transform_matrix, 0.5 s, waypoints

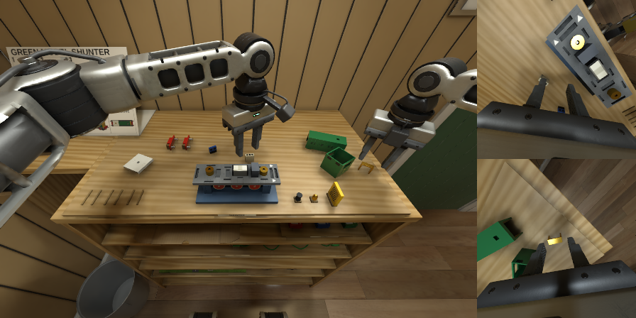R 455 -361 60, 0 0 -100, -57 -82 0, 43. L 462 -23 94, -1 1 -100, -57 82 1, 40. Base. Head 0 45. Camera 121 0 393, 71 0 -71, 0 -100 0
right matrix: 0.819 -0.574 0.000 0.455 -0.574 -0.819 -0.004 -0.361 0.002 0.003 -1.000 0.060; gripper: 0.043
left matrix: -0.824 -0.567 -0.006 0.462 -0.567 0.824 0.005 -0.023 0.001 0.008 -1.000 0.094; gripper: 0.040
base: 0.000 0.000 0.000
head: 0.001 0.785

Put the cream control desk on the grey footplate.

right matrix: 0.819 -0.574 0.000 0.455 -0.574 -0.819 -0.003 -0.361 0.001 0.003 -1.000 0.060
left matrix: -0.992 -0.125 0.000 0.497 -0.125 0.992 0.002 -0.032 0.000 0.002 -1.000 0.057
